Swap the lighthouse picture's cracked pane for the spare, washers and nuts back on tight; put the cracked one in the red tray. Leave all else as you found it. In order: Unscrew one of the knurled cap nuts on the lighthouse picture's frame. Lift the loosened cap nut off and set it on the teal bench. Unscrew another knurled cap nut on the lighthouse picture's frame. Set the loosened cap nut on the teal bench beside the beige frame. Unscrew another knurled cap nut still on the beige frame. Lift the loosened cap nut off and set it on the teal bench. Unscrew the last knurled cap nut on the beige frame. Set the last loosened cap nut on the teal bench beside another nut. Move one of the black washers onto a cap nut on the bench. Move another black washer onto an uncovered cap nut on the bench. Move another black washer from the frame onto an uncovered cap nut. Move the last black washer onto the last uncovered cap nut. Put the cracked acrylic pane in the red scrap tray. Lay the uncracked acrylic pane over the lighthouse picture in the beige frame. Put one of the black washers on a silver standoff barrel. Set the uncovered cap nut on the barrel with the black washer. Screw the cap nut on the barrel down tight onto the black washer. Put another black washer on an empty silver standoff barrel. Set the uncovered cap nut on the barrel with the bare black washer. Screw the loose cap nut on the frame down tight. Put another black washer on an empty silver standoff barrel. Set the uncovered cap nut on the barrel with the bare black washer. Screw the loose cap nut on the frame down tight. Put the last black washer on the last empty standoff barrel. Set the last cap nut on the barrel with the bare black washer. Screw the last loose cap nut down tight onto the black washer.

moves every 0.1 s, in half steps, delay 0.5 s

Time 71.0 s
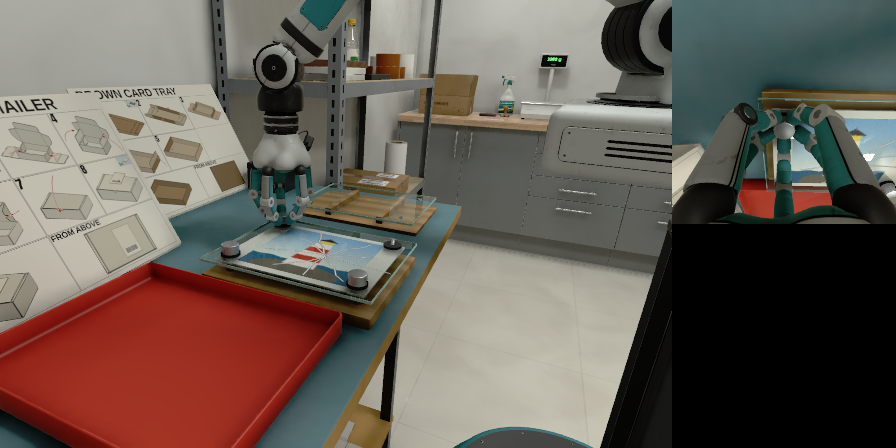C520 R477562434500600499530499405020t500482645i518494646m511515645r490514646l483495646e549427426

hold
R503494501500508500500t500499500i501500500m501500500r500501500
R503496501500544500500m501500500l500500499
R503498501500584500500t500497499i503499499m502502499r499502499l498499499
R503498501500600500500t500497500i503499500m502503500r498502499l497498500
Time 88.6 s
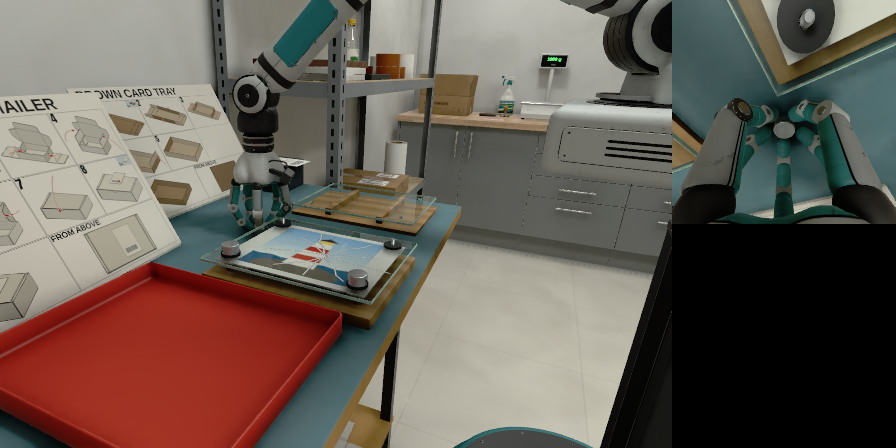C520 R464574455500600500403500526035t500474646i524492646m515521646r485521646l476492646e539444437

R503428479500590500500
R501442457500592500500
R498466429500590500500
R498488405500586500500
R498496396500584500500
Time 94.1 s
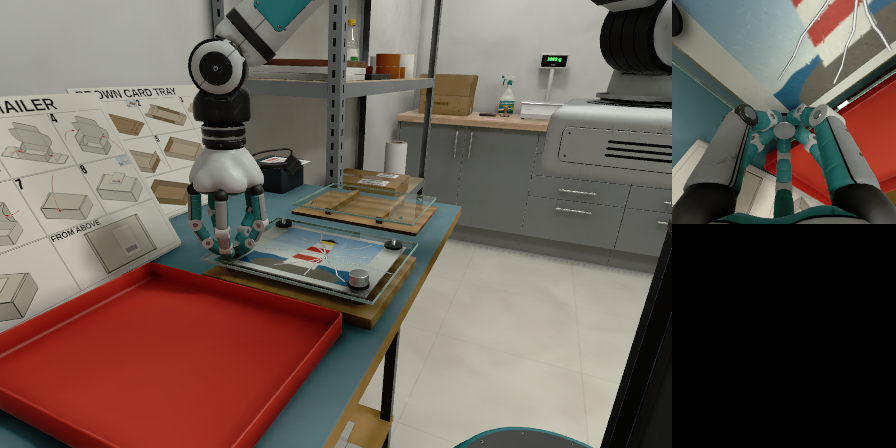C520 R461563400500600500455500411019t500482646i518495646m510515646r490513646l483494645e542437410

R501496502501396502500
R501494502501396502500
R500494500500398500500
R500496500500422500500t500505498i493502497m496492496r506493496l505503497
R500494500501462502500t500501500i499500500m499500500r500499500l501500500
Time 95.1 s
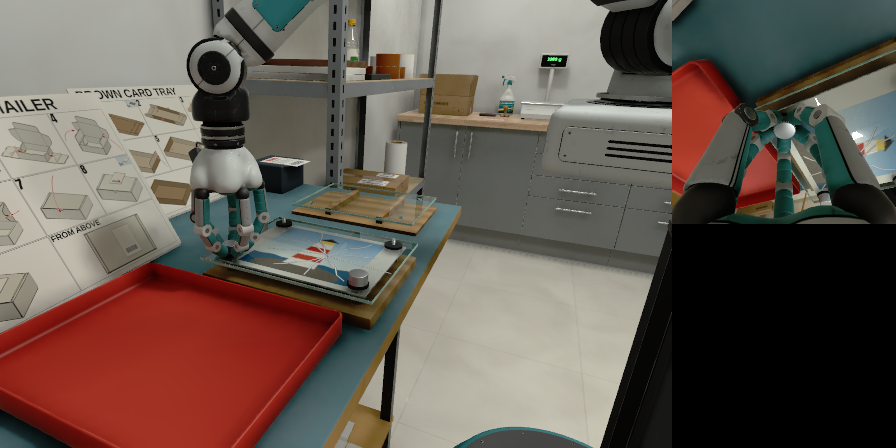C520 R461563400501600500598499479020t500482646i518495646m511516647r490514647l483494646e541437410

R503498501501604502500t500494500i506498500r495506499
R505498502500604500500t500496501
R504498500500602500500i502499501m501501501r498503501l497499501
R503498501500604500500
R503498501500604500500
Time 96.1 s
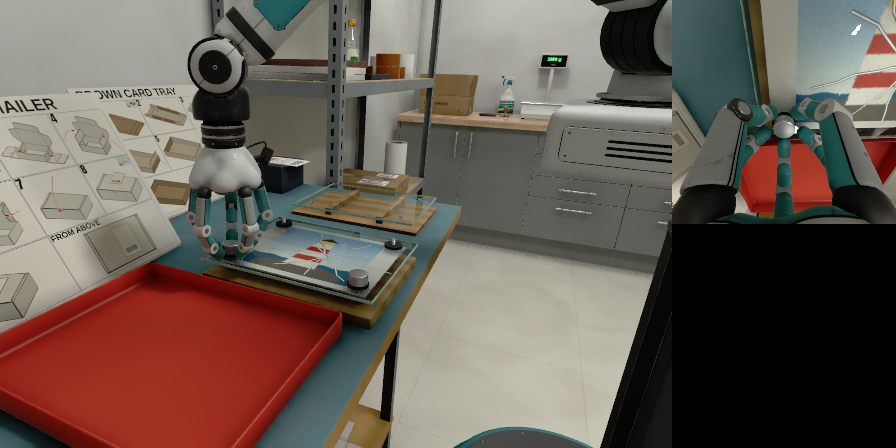C520 R461563400500600500505500400035t500475647i525492646m515520647r485521647l476492647e542437410

R503498501500602500500
R503496501500604500500
R503498501500604500500
R503498501500602500500
R502498499500602500500
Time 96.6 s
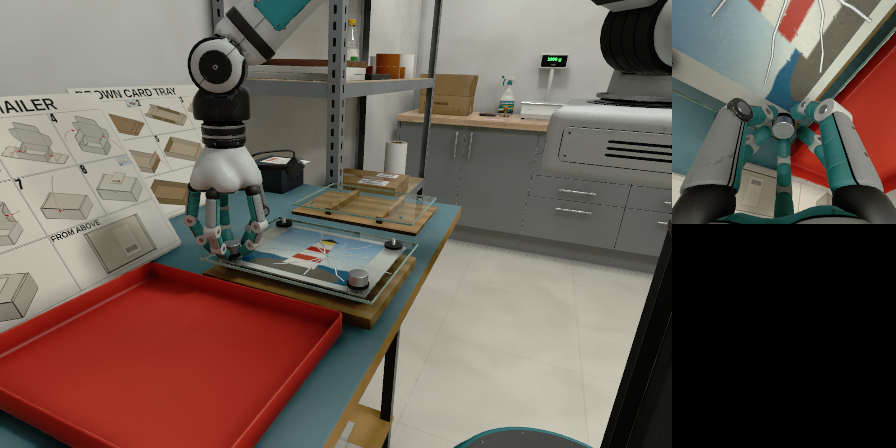C520 R461563400500600500420500440035t500475647i525492646m515520647r485521647l476492647e542437410

R502496499501604502500
R504498500501604502500
R504498500500602500500
R503498501498602501500
R501496502500604500500
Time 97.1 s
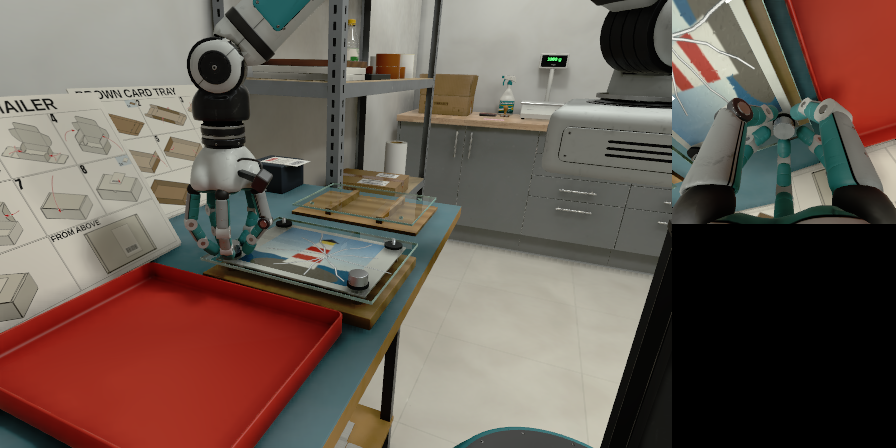C520 R461562400501600500405501532035t500475647i525492646m515520647r485521647l476492647e542437410

R503496501500604500500
R502498499501602502500
R503498501501602502500
R503498501500604500500
R503498501500604500500
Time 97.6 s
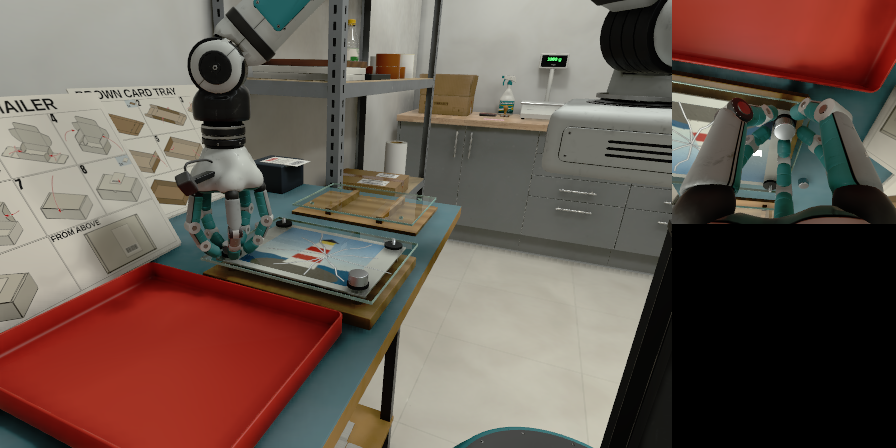C520 R461563400500600500474500597035t500475647i525492646m515520647r485521647l476492647e542437410

R503498501500598500500t500501500i499501500m499498500r501498500l501501500
R503496501500562500500t500505500i496502500m497495500r503495500l505502500
R503496501500522500500r503495500
Rt500505500i495501500m497496500r504495500l505502500
Rt500504500i495501500m499499500l504501500
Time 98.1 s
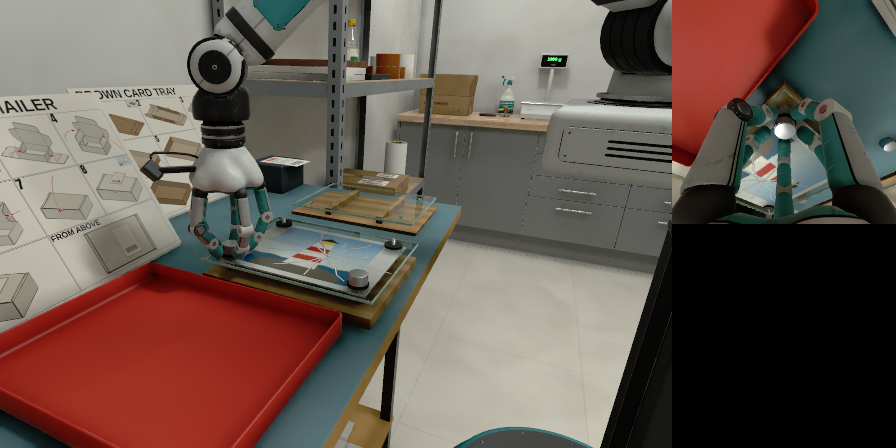C520 R461563400500600500566500575035t500475647i525492646m515520647r485521647l476492647e542437410

Rt500501499i498501499m497497498r502497498l503501499
Rt500504497i494502496m494493495r505494495l506502496
R502498499501494502500t500506496i491503494m492489493r507491493l510503494
R502496499501460502500t500508496i490503494m492489493r507490493l510503494
R502494499498420501500t500508496i489503494m491487492r508490493l511504493
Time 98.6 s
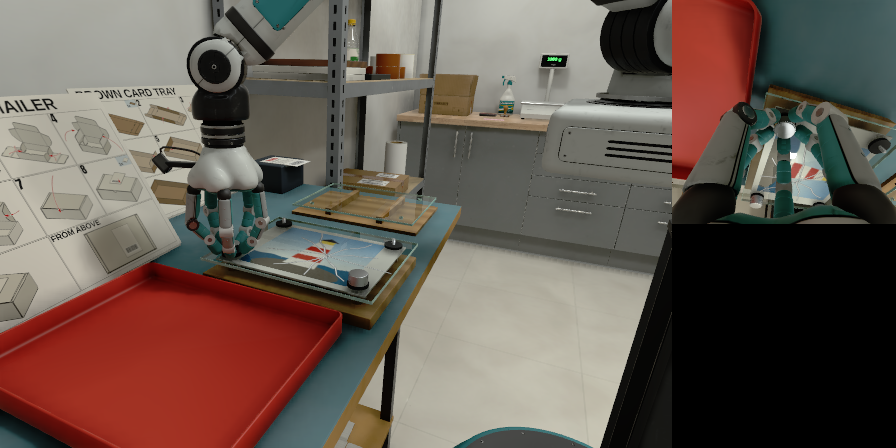C520 R461562400501600500589500545024t500480647i521493647m512517648r488516647l481494647e542437410

R502494499498400501500r508490493
R503494501500396500500l511505494
R502494499500396500500
R502494499500396500500
R502494499498396501500
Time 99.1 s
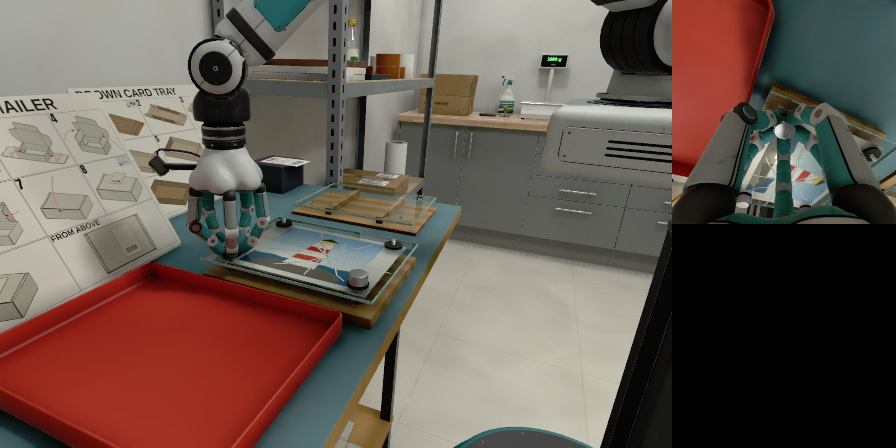C520 R461563400500600500578500563021t500482645i518494645m511516646r489514646l484494645e542437410

R502494499498396501500
R503494501500398500500
R503494501500398500500
R503494501500396500500
R503494501500396500500
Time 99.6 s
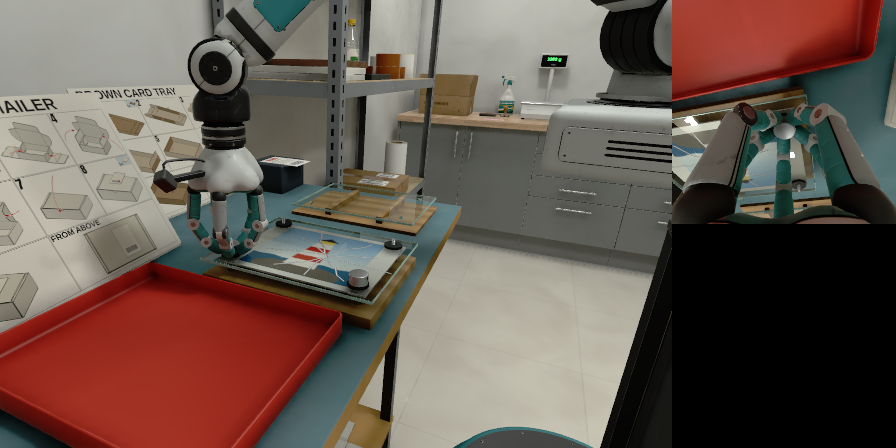C520 R461563400500600500491500600020t500482645i518494645m511515646r489514646l484494645e542437410

R503494501500396500500m493487492l511506494
R503494501500396500500
R503494501500396500500
R503494501500396500500
R503494501500396500500
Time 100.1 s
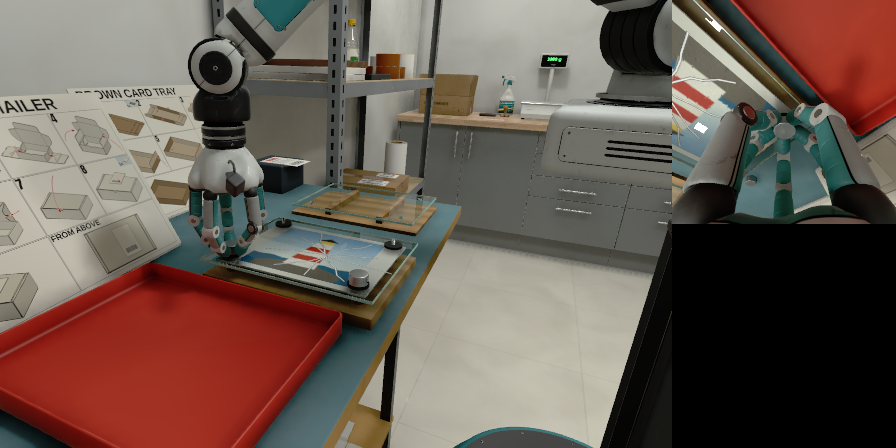C520 R461563400500600500412500548020t500482645i518494645m511515646r489514645l484494645e542437410

R503494501500396500500
R503494501500396500500
R503494501500398500500
R503494501500398500500
R503494501500396500500
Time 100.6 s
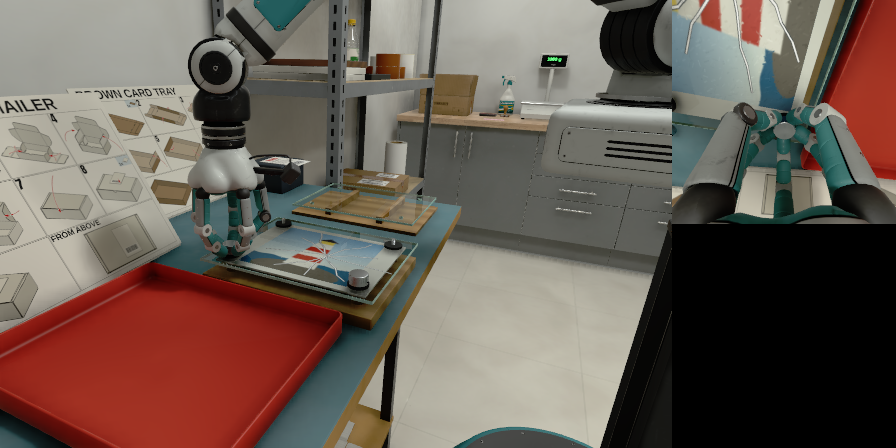C520 R461563400500600500411500453020t500482645i518494645m511515646r489514645l484494645e542437410

R503494501500396500500
R503494501500396500500
R503494501500396500500
R503494501500396500500
R503494501501396502500
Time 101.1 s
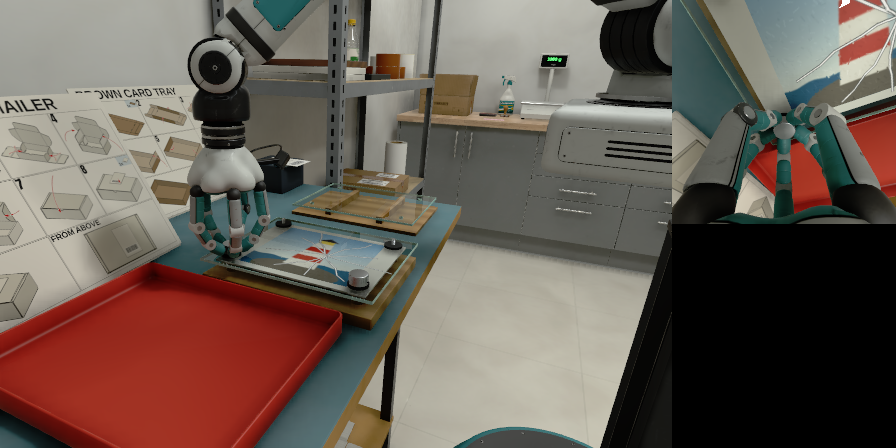C520 R461563400500600500489500401020t500482645i518494645m511515646r489514645l484494645e542437410

R503494501501396502500
R503494501500414500500t500505497i494502497m495492495r505494496l507504496
R503494501500454500500t500501499i499500499m499498499r501499499l501501499
Rt500499500i501500500m500501500r500501500l499500500
hold
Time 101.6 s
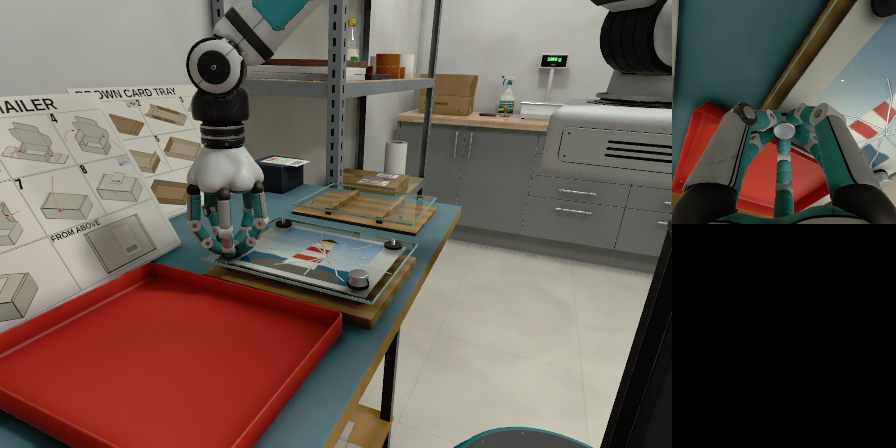C520 R461563400501600500577500436020t500482645i518494645m511515646r489514645l484494645e542437410

R503496501500520500500t500499500m501500500r500500499l499500500
R503496501500560500500t500499500i501500500m501500500r500500499
R504498503500590500500t500496499i503499499m502502499r498502499l497499499
R504498503500602500500t500497500i504499500r498502500
R503498501500604500500t500498500i502499500r498502500l498499500
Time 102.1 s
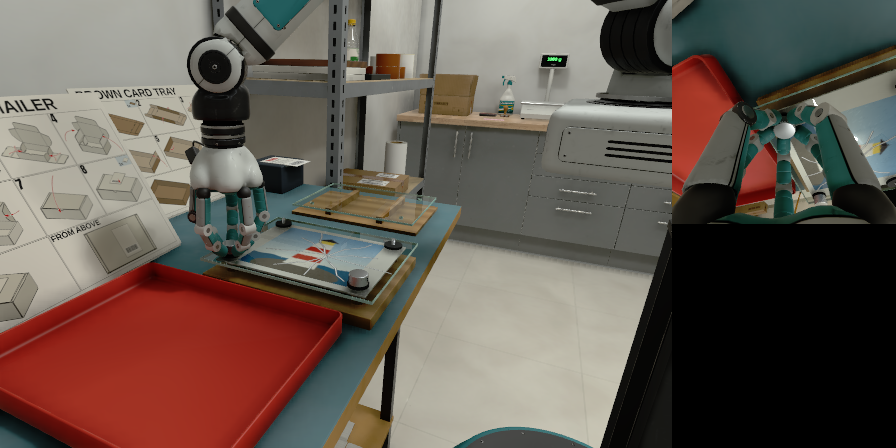C520 R461562400500600500598500481024t500481645i519494645m512517647r488515646l482494646e542437410

R503498501500602500500m501502500l498499500
R504498500500602500500t500499501i500500501r499502501l498499501
R504498500500604500500t500498501i501500501l497499501
R502496499501604502500m501501501
R503496501500602500500i501500501
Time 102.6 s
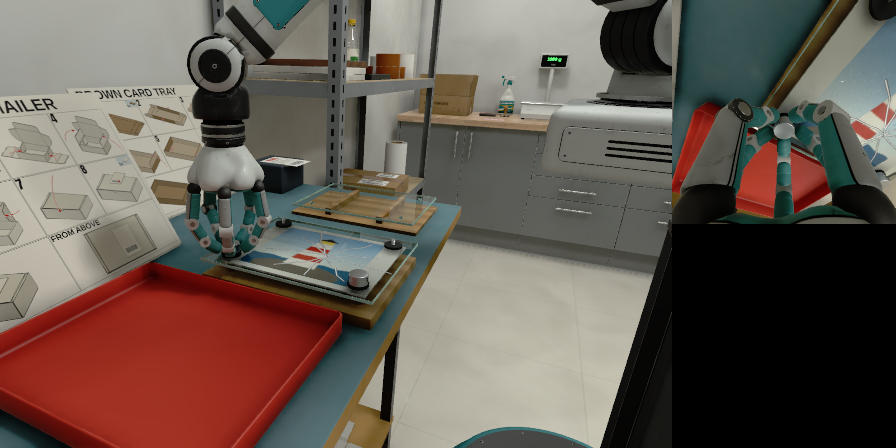C520 R461562400500600500563500423029t500477645i522493645m514518646r487518645l479493645e542437410

R503498501500602500500r499501500
R503498501500604500500
R504498500500604500500
R504498500500602500500
R503498501500602500500
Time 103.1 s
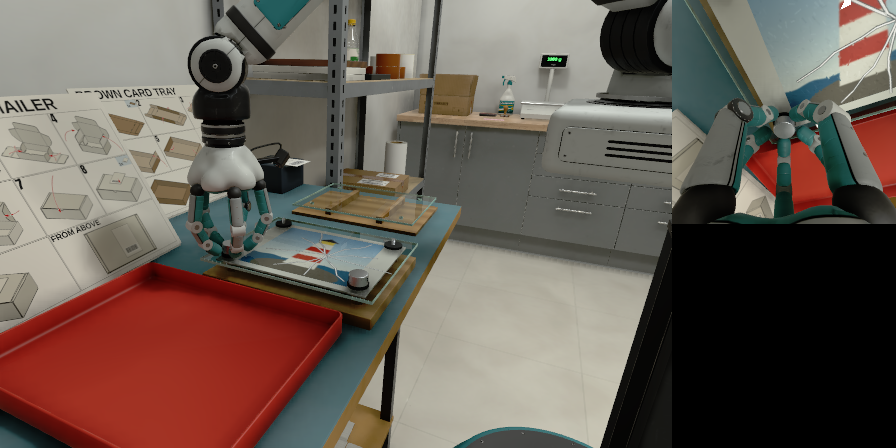C520 R461562400500600500471500404033t500475646i523493646m515520646r486520646l476492646e542437410

R503496501500604500500
R503496501500604500500
R502498499501602502500
R502498499501602502500
R503498501500604500500
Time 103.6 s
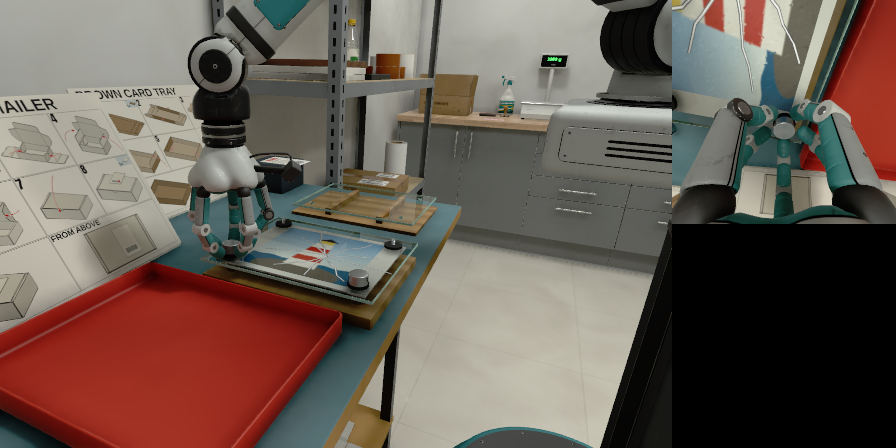C520 R462562400500600500405500470035t500475646i524492647m515520647r485520646l476492646e542437410

R503496501498604501500
R503498501498602501500
R503498501500602500500
R503498501500604500500
R503496501500604500500
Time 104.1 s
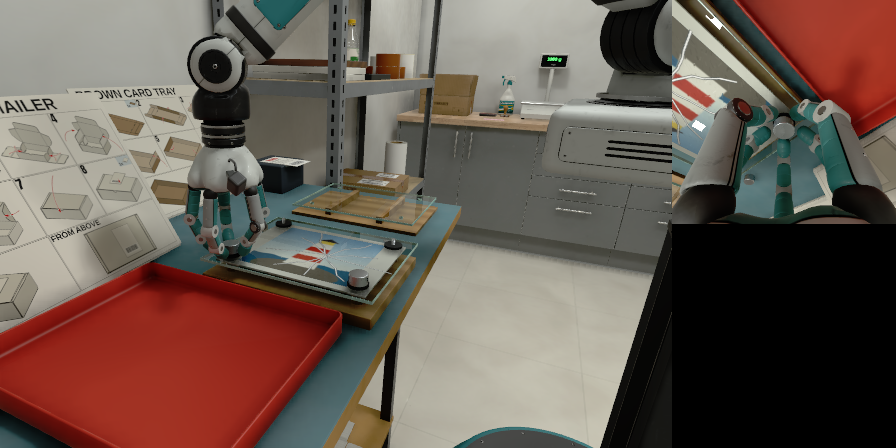C520 R461562400500600500422500563035t500475646i524492647m515520647r485520646l476492646e542437410

R503496501500602500500
R503498501500602500500
R502498499500604500500
R503498501500602500500i499500500m499499500
R503496501501570502500t500504500i496501500m497496500r502497500l503501500
